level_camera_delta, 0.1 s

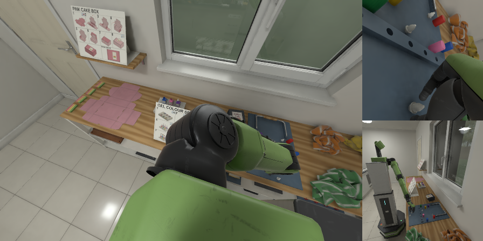R 580 822 160, 24 91 -33, 81 0 59, 15, tips 15 26 125, 16 67 125, 7 44 74, -10 41 66. Base. Head -72 56. Camera 1604, 0 83 56, 100 0 0

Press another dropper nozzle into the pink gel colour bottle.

R500504500500500500499t500500499i500500500m500500500r500500499 B500500500
